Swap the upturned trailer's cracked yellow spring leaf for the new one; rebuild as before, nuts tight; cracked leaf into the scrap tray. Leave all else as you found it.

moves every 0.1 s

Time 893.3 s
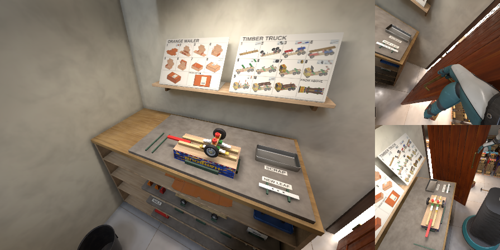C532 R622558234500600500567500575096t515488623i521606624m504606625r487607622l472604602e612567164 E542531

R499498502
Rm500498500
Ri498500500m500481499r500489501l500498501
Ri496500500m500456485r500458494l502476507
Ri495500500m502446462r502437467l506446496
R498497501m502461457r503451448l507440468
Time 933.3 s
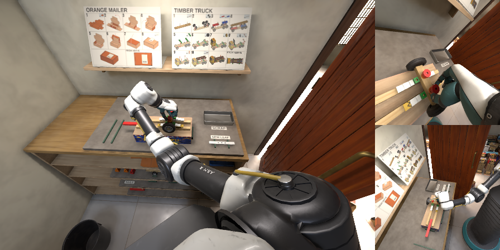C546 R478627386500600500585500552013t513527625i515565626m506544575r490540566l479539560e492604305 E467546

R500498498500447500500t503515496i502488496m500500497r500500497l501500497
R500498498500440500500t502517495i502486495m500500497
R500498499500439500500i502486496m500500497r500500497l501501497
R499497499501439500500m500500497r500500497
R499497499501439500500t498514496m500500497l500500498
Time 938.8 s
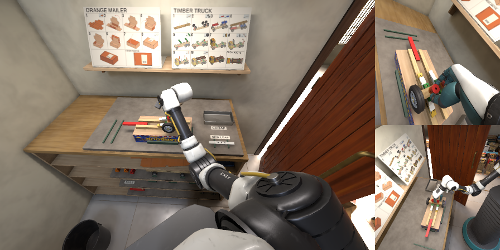C546 R477626386499600499447500585015t515525624i515568625m507544565r490542557l478540552e518620305 E467546

R500499499500559499500i500501500m500498507r500498507l500499504
R500499499500561499500i500501500m499500506r500500504l500499503
R500499498500561498500m499500502r500500504
R500498498500561498500m500500502l501500502
R500498498500561498500t500504500i500497500m500501503r500499503l501500504
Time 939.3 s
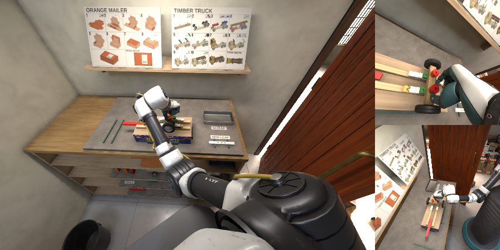C546 R478627386499600500545501589016t515525624i515569625m506542572r490541564l479539557e499615298 E467546

R499498498500561499500t500505500i500495500
R499498498500558499500t500505500
R500497498500525499500t500501500i500499500
R501497499500481500500t501506498i500495498m500500499
R501498499500451500500t502513497i501489497m500500497r500500497l500500498
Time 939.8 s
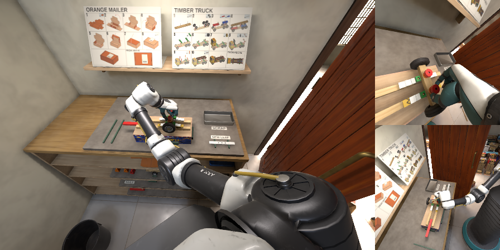C546 R478627386500600500574501568011t515528624i515564625m506543574r490540566l479539559e493607303 E467546

R501498498500441500500t502517495i502486496
R500498499500439500500m500500497r500500497l501500497
R499498499501438500500t499516495i502486496m500500497r500500497
R499498500501438500500t498515496m500500497l501501497
R499498499501438500500m500500497r500500497
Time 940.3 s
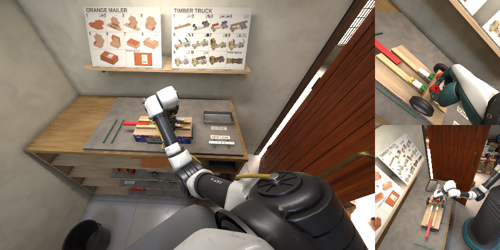C546 R478627386501600500480500598009t516530624i515564625m506544569r491540561l480539555e506619299 E467546

R499498499500439501500m500500497l500500498
R499498499500440501500m500500497r499500497l500500498
R499498498499441501500
R499498498499439500500t498514496m500500498
R499498498499439500500t499507498i501493498m500500499
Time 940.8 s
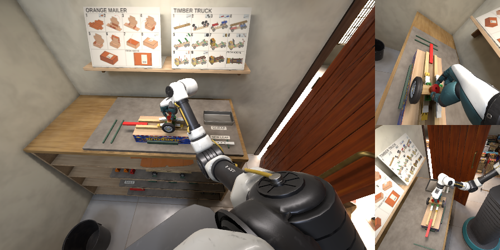C546 R477627386501600501406501534009t515530624i515564625m507544565r490540558l479540553e524615313 E467546

R499498498499439501500t501499500i500499500m500500501r501500501l500500501
R499498498499468502500t501497500i500502500
R500497498499512501500t500496500i500504500r500500501
R500498498500546500500
R500497497500559500500t499498500i500502500m500500502r500500502l500500501
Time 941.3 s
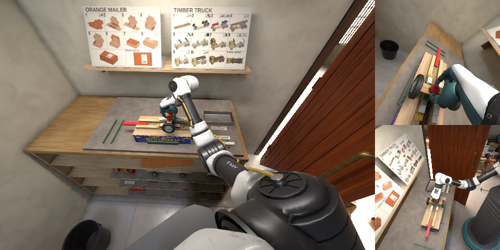C546 R477627385501600500405501532015t516525624i515568625m507544566r490540559l479540554e526612316 E467546

R500498498501560501500i500501500m500500505l501499502
R499498499501560500500m500500506r500500502l501498503
R499499500500559499500m500500505r500500502
R499498500500560499500r499500502l500500502
R500499499500561499500m500500502r499500502
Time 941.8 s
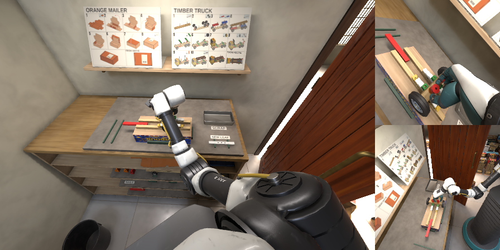C546 R478627386499600499468500595016t516525625i515569625m507543573r491540562l479538557e511620301 E467546

R500498498500561499500r500500502l500500501
R500498498500562499500r500500502l500500501
R500498499500561499500r500500502l500500501
R500498499500561498500t499505500i500496500r500500502l500501502
R500497499500560498500
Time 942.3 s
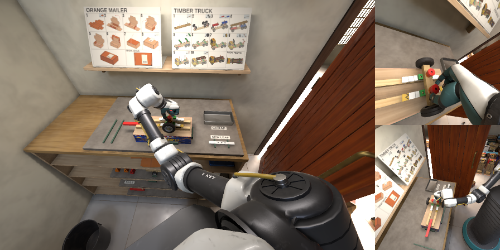C546 R478627386499600499573501569013t515527625i515567625m507543574r490540566l479539559e495610301 E467546

R499497498501539499500t500505500i500496500
R500497498501497500500t501502500i500499500
R500498498500461500500t502508498i501495499m500500499r500501499l500500499
R501498498500443500500t502513496i502489497m500500497r500500497l501500497
R500498499500439500500t501516495i502486496
